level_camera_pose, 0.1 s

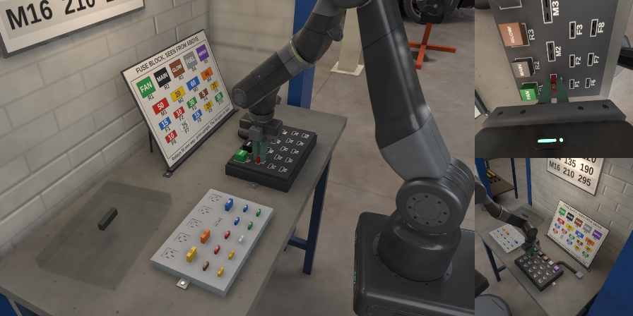R 61 611 876, 0 100 0, 90 0 -44, 9. Base. Camera 653, 0 58 82, 100 1 0
R515653469500600500590500456009 B500500500

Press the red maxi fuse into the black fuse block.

R515652469500600500590500456021
